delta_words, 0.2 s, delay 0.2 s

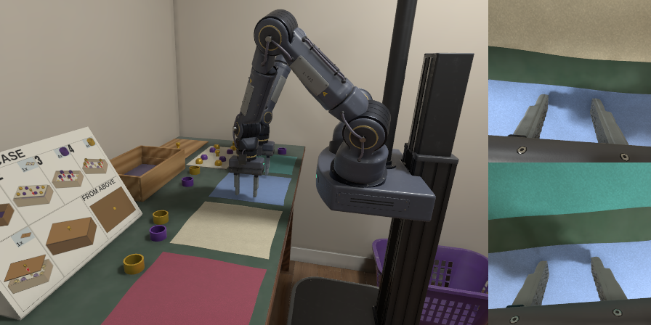R 68 437 1209, 0 100 0, 97 0 -25, 51. L 14 437 994, 1 100 0, -97 1 24, 51. Base. Camera 464, 1 32 95, 100 -2 0

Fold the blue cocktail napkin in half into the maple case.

R left 1 down 5 near 1 tipaway 0 L down 6 tipaway 0 B500500500
